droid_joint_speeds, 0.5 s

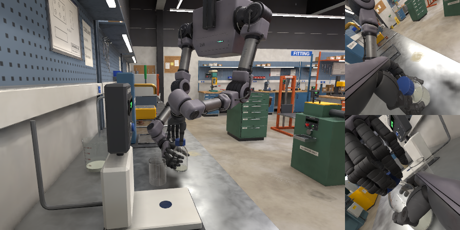R joints 13 -8 38 85 -64 -48, 352 79 66, -36 89 -28, 93 38 2, 48, tips 15 11 124, 23 73 125, 5 76 124, -14 81 121, -35 82 108. L joints 8 -4 77 -154 106 59, 356 60 139, 0 0 -100, 58 81 1, 49, tips 15 -14 124, 23 -78 126, 5 -79 125, -13 -72 122, -34 -73 109. Torso joints 721. Base. Camera 961 738 414, -63 -76 -17, -77 64 0

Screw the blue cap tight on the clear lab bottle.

[0.00, 0.00, 0.00, 0.00, 0.00, 0.00, 0.65, 0.000, 0.000, 0.000, 0.000, 0.000, 0.000, 0.000, 0.000, 0.000, 0.000, 0.000, 0.000, 0.000, 0.000, 0.000, -0.59, 0.06, 0.62, 0.15, -1.13, 1.63, 0.51, 0.000, -0.008, 0.000, 0.001, 0.005, 0.000, 0.000, 0.005, 0.000, 0.000, -0.001, 0.000, -0.002, -0.001, 0.000, 0.000, 0.000, 0.000, 0.000]
